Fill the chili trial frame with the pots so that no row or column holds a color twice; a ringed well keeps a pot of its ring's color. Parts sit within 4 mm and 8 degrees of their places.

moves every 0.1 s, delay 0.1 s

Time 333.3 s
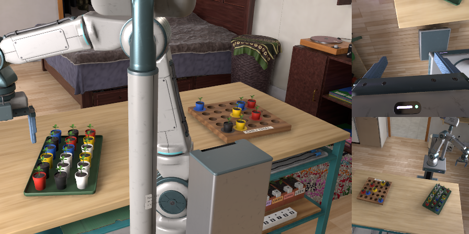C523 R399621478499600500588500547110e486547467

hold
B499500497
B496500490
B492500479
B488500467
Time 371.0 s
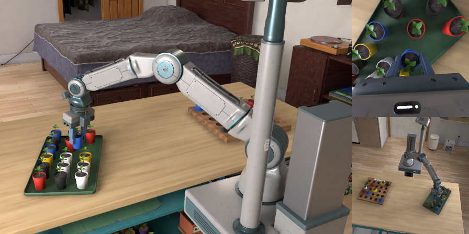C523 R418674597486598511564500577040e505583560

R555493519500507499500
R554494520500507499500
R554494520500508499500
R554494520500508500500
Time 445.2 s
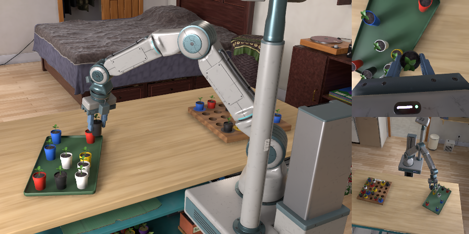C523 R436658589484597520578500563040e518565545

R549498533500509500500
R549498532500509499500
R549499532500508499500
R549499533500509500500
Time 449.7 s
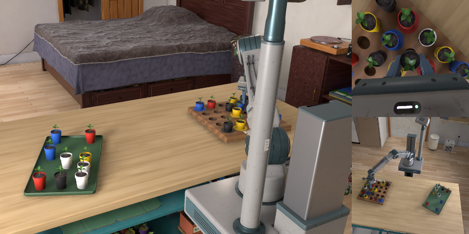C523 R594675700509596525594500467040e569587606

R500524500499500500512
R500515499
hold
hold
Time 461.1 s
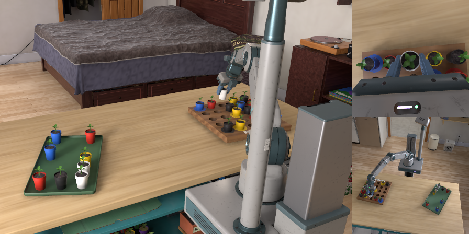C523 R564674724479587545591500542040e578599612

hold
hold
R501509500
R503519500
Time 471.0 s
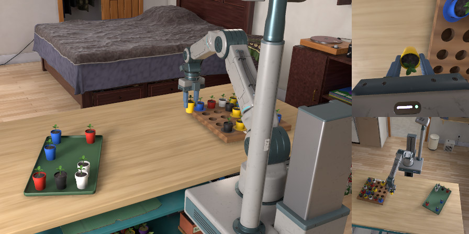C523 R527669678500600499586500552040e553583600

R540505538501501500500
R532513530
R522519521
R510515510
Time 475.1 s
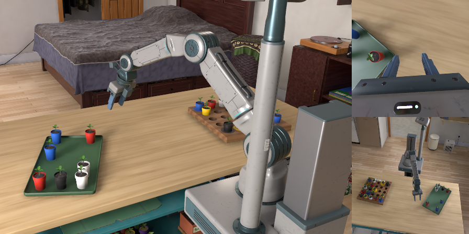C523 R436662647465590527561500579052e519581578

R446501478504495506500
R446501478504494506500
R446501478504494506500
R446502478504495506500
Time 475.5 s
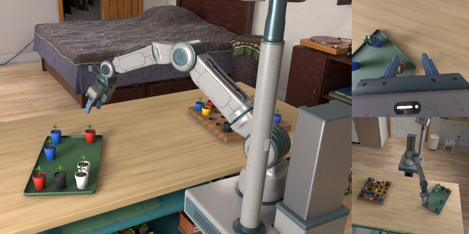C523 R414663638456585529555500584052e509589574

R445501478504495506500
R446505479504495506500
R449510480503495506500
R461517484503496505500
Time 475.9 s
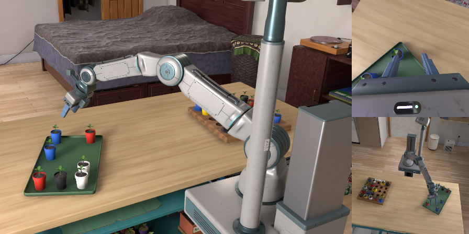C523 R392664628447580529549500587052e498602570

R474521490502497503500
R488515495
hold
R500499500500500501500
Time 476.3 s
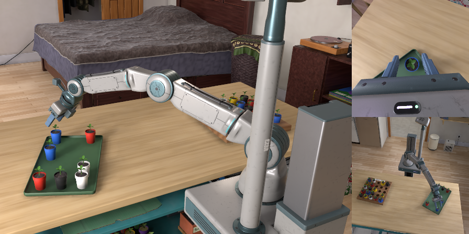C523 R382671624443577529546500589052e494610569

hold
R501503501
R503519500
R505534501
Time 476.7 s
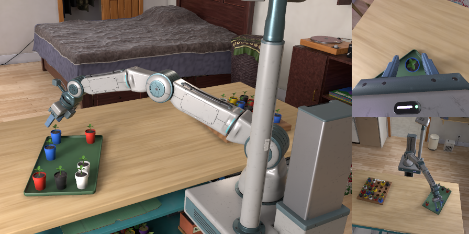C523 R382671624443577529545500589052e494610569

R504537501
R502526501
R501513500
hold
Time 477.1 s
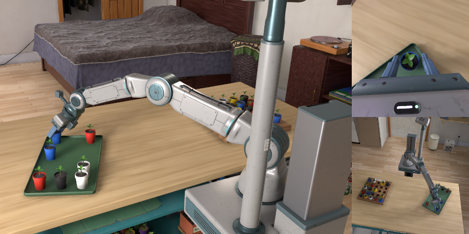C523 R384684624443577529545500589052e493614570

R500500500
R500499500500500500460
R500500500500500500460
R500500500500500500460
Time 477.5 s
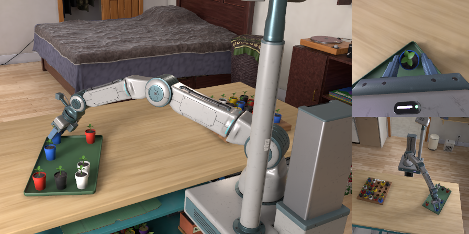C523 R384685624443577529545500589040e493614570

hold
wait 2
R500482500
R501463500
R504447501
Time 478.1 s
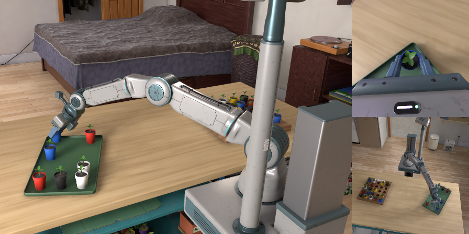C523 R383678624443577529545500589040e494611570

R510447503500501500500
R524456508500502500500
R541469513500504500500
R552484517500505500500
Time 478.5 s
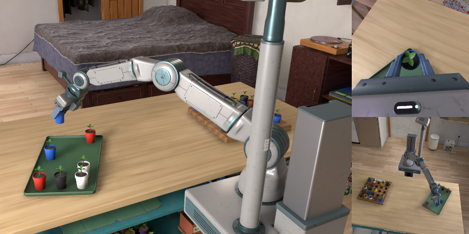C523 R390661626443577530547500588040e499600569

R556495518500505500500
R556503518500505500500
R557503519500506500500
R556504519500506499500
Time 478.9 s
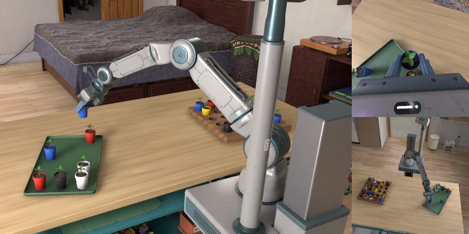C523 R416660636445576535555501584040e516579571

R556504518500505499500
R556504518500505499500
R556503518500505500500
R556503519500506500500
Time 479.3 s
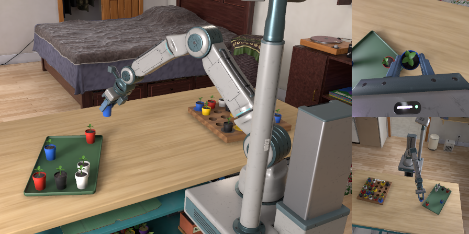C523 R439661644449576539561500579040e528571574

R557504519499506500500
R556504519499505500500
R556503519500505500500
R556503519500505500500
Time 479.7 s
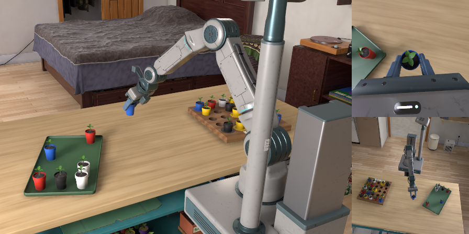C523 R459663652451576542566501575040e538567577

R556503518500506500500
R557504519500506500500
R556504519500505499500
R556504519500505499500
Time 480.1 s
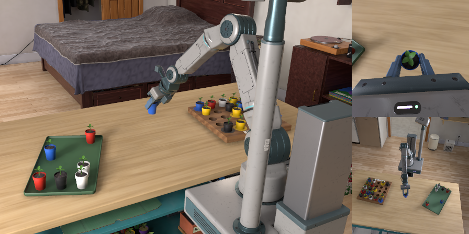C523 R485664661456576547573500569040e555564581

R556504518500505500500
R556504518500506500500
R557503519500506500500
R556503519500505500500
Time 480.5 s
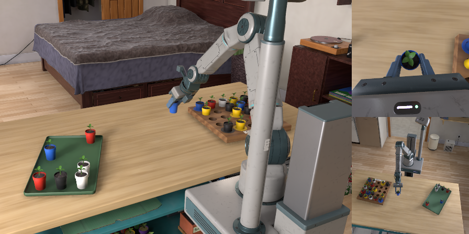C523 R508666669460577550578500563040e570564584

R556504519500505500500
R556504519500505500500
R556504518500506500500
R557503518500506500500
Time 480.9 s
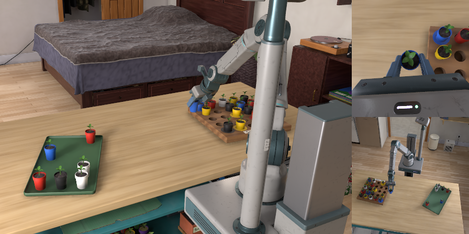C523 R531668678464577553582500557040e585567586

R556503519500505500500
R556505519500505500500
R554507518500505500500
R545510515500505500500
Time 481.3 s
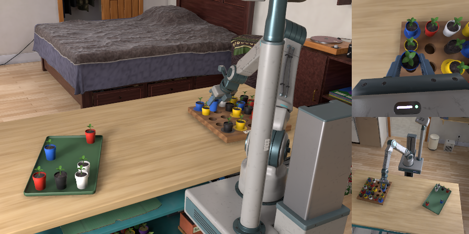C523 R554670686468577555586500550040e598571588

R534513511500504500500
R518510506
R507504502
hold
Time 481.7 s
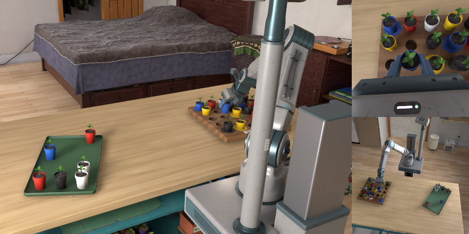C523 R563674689470577556588500547040e603575590

hold
R500509498
R501518496
R501524497
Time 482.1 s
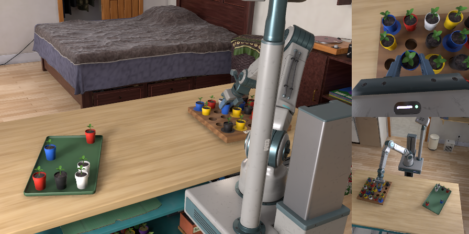C523 R563677688470577556588500547040e604576591

R500522499500500500512
R499515499
hold
hold
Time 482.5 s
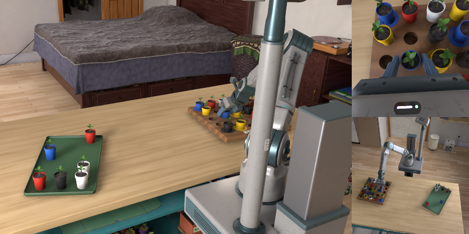C523 R563683688470577556588500547052e604579593

hold
hold
R500482500
R500463500
R498448498
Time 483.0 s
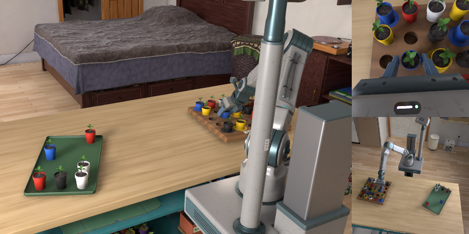C523 R563679688470577556588500547052e604576590

R494447494499499500500
R481456483498498499500
R469470472497497498500
R458485464495496498500
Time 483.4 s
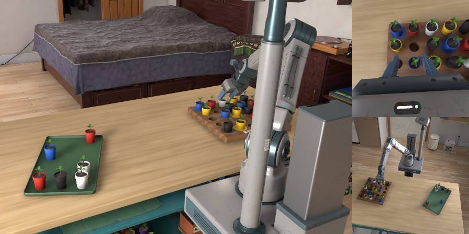C523 R559660683470578555587500549052e598564579

R456495462495496497500
R456501461495496497500
R455502460495496497500
R456503461495496497500
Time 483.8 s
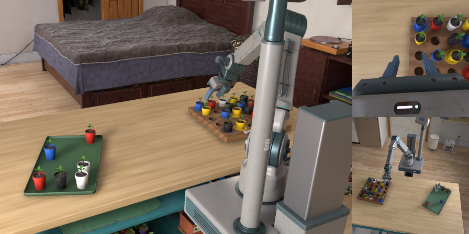C523 R541657667470582548585500553052e585557572

R457503461495496497500
R456503461495496497500
R456503460495496497500
R456503460495496497500
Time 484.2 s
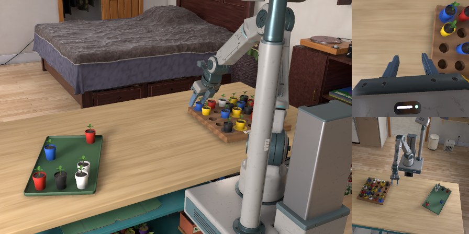C523 R523658650471587541582500558052e573553565

R456503461495496497500
R456503461495497497500
R456502461495496496500
R456502461495496496500
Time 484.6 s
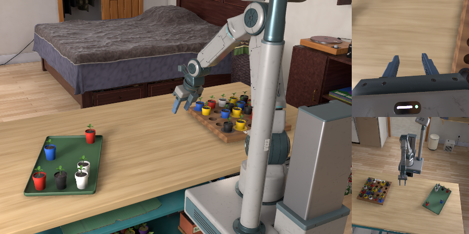C523 R505660634473590533579500562052e563552560

R457502461496496497500
R456503461496496497500
R456502461496496496500
R456502461495496496500
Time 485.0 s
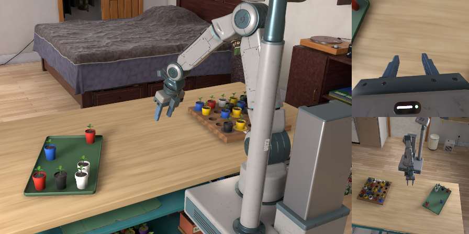C523 R487661617476593527575500566052e555552557

R457503461495496497500
R457503462496496497500
R456502461496496496500
R456502461496496496500e474511506
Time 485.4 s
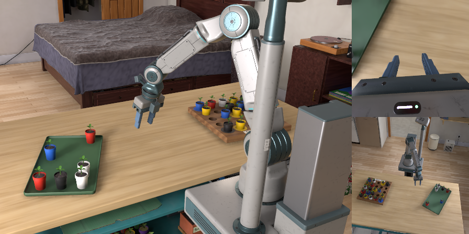C523 R470662600480596520571500570052e545555557

R456503461496496496500
R457503462496496497500
R456502461496496497500
R456502461496496496500
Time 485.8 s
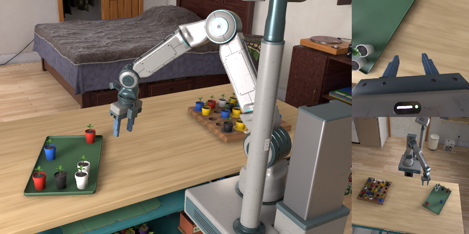C523 R452663584485598514567500574052e533560559

R456503461496497496500
R457507462496496496500
R459511464496496497500
R468517472497497498500
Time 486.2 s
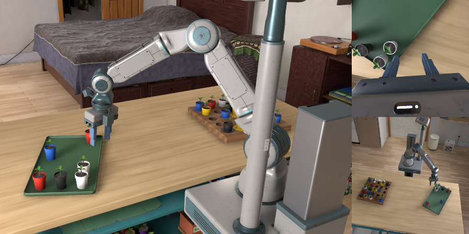C523 R435665567491599508563500578052e517570557

R479521481498499498500
R491515491
R497506497500499500500
R500500501
